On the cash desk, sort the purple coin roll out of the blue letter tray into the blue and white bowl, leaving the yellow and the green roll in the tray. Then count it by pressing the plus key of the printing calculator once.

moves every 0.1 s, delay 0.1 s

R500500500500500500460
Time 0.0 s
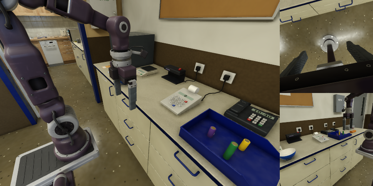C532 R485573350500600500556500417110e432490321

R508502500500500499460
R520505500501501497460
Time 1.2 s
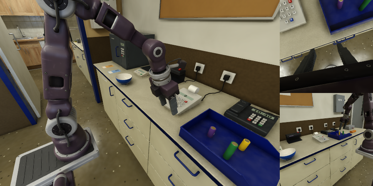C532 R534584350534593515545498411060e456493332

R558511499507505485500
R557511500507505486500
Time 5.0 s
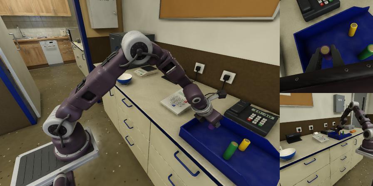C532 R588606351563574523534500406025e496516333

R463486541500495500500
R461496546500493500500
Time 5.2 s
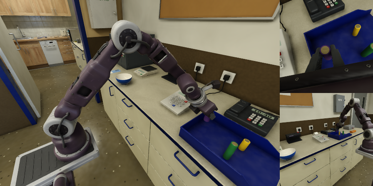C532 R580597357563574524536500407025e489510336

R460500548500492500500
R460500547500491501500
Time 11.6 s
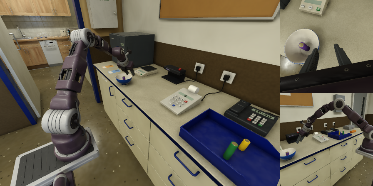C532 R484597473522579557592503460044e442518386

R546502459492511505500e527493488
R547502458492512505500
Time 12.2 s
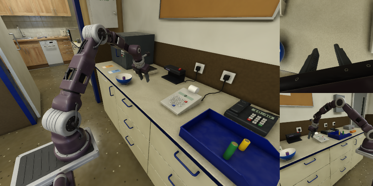C532 R512598448524589539579505439044e458515379

R544501459493511505500
R545501459493511505500
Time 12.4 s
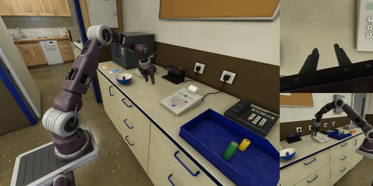C532 R521598439524591532574504433044e463516377

R545502459493510504500
R545501459493510504500
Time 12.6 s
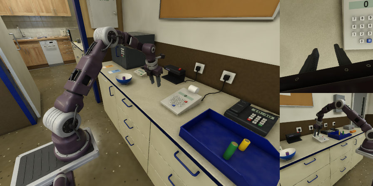C532 R528598433523593528570504428044e469517376

R545501459494509504500
R544501460495508503500
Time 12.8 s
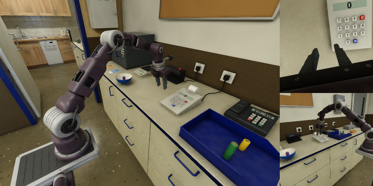C532 R540598423522596520563502422044e476520374

R544503461496506501500
R543505462497504501500
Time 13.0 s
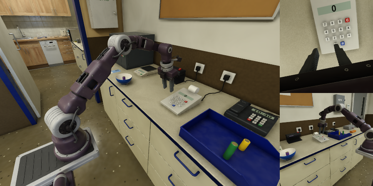C532 R548598415520597516559501419044e482524372

R536511471
R527515480
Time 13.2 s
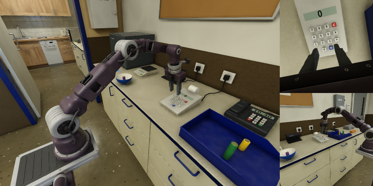C532 R557599407519597513556500417044e489528370

R515512491
hold
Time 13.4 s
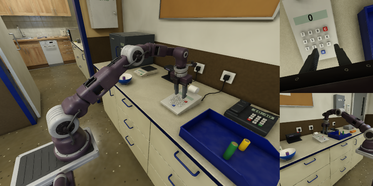C532 R562601403519597513556500417044e494533368

hold
hold
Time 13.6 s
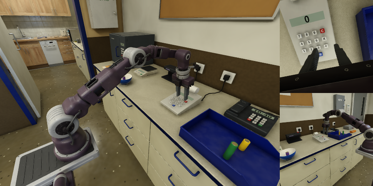C532 R564604401519597513556500417044e495534367

hold
R501509502500500500460
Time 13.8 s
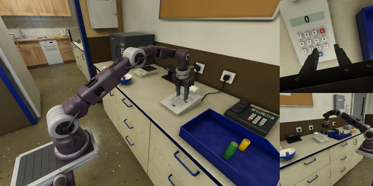C532 R564604401519597513556500417044e495534367

R502518503500500500460
R502523503500500500460
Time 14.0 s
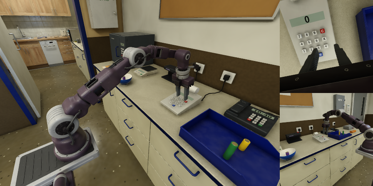C532 R565605402520597513556500417044e495534368

R502523503
R502522503500500500466
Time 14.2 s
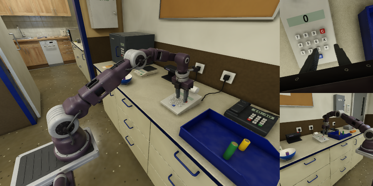C532 R565608402519597513556500417043e496536369

R503519502
R502516501
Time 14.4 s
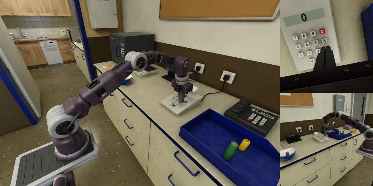C532 R565613403519597513556500417001e496539369

R502514501
R501511501
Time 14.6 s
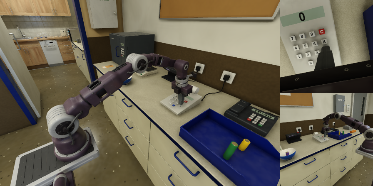C532 R566617403519597513556500417000e497540370

R501508501
R501505501
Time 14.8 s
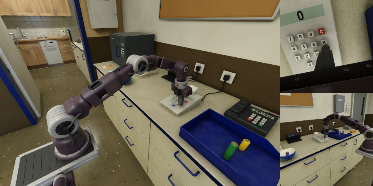C532 R566620403519597513556500417000e498542370

hold
hold
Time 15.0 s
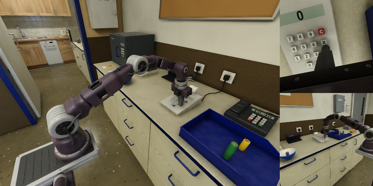C532 R566620403519597513556500417000e498542370

R500496500
R499487499
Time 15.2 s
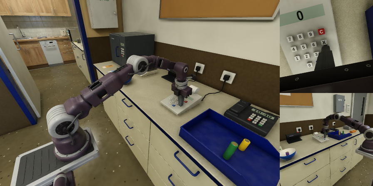C532 R566620403519597512556500417000e498542370

R497477498
R496474498
